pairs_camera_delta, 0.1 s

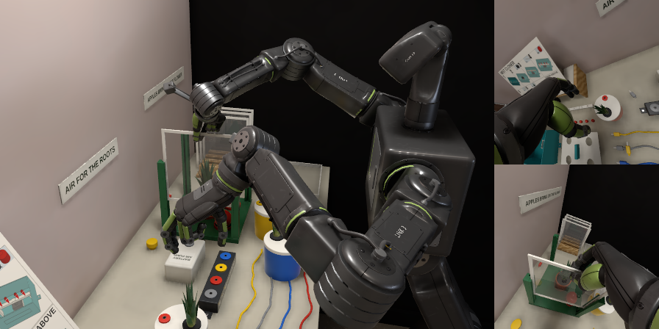R -141 -80 1256, -31 71 63, 28 -56 78, 0, tips 15 39 124, 23 51 125, 5 52 125, -10 43 56, -22 42 51. L -93 148 839, -1 90 44, 99 -6 14, 73, tips 15 -3 124, 24 -91 125, 6 -91 125, -10 -40 66, -22 -40 59. Base. Camera 835, 2 -90 -44

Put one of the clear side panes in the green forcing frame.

R: position x=-1 y=+46 z=+22 rotation rx=-0.1 ry=+0.1 rz=+0.0 thumb thumb_x=+9 thumb_y=+44 thumb_z=-29 index index_x=-7 index_y=-28 index_z=-17 middle middle_x=-1 middle_y=-19 middle_z=-13 ring ring_x=+0 ring_y=+0 ring_z=+0 little little_x=+0 little_y=+0 little_z=+0 | L: position x=+0 y=+0 z=+0 rotation rx=+0.0 ry=+0.0 rz=+0.0 grip=+1 thumb thumb_x=+0 thumb_y=+0 thumb_z=+0 index index_x=+0 index_y=+0 index_z=+0 middle middle_x=+0 middle_y=+0 middle_z=+0 ring ring_x=+0 ring_y=+0 ring_z=-1 little little_x=+0 little_y=+0 little_z=+0 | base forward=+0 left=+0 turn_left=+0.0
